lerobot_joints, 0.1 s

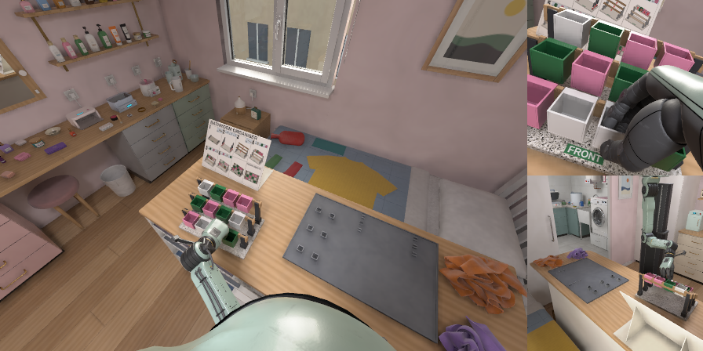R joints -59 -2 104 -34 -69 77, 429 388 102, 15 33 -93, 98 -16 11, 13, tips 19 39 149, 31 72 150, 8 71 148, -13 49 74. Torso joints 803. Base. Camera 104 28 934, 64 24 -73, 35 -94 0
{"j1.pos": -58.7, "j2.pos": -1.6, "j3.pos": 103.8, "j4.pos": -34.0, "j5.pos": -69.1, "j6.pos": 76.8, "grip.pos": 11, "thumb_x.pos": 19.2, "thumb_y.pos": 39.3, "thumb_z.pos": 148.9, "index_x.pos": 30.6, "index_y.pos": 72.0, "index_z.pos": 149.8, "middle_x.pos": 8.0, "middle_y.pos": 71.1, "middle_z.pos": 148.5, "ring_x.pos": -13.4, "ring_y.pos": 49.3, "ring_z.pos": 73.9, "t1.pos": 803.2, "forward.pos": 0.0, "left.pos": 0.0, "turn_left.pos": 0.0}

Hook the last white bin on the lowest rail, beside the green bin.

{"j1.pos": -58.5, "j2.pos": -1.4, "j3.pos": 105.7, "j4.pos": -33.4, "j5.pos": -70.7, "j6.pos": 75.3, "grip.pos": 15, "thumb_x.pos": 19.6, "thumb_y.pos": 38.1, "thumb_z.pos": 149.1, "index_x.pos": 30.6, "index_y.pos": 74.1, "index_z.pos": 149.8, "middle_x.pos": 8.0, "middle_y.pos": 78.7, "middle_z.pos": 150.4, "ring_x.pos": -13.3, "ring_y.pos": 48.4, "ring_z.pos": 78.9, "t1.pos": 803.2, "forward.pos": 0.1, "left.pos": 0.0, "turn_left.pos": 0.0}
